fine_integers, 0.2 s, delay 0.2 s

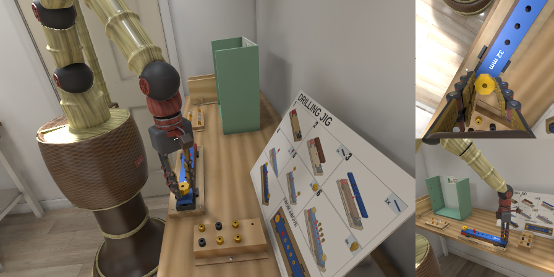R 533 -277 91, -1 0 -100, 64 77 0, 32. Base. Camera 777 -727 488, -29 83 -47, 96 26 -12
53262,-27739,9081,-10683,-29461,1,3233,0,0,0

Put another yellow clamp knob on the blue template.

53302,-27719,8490,-10681,-29462,4,2274,-12,6,0
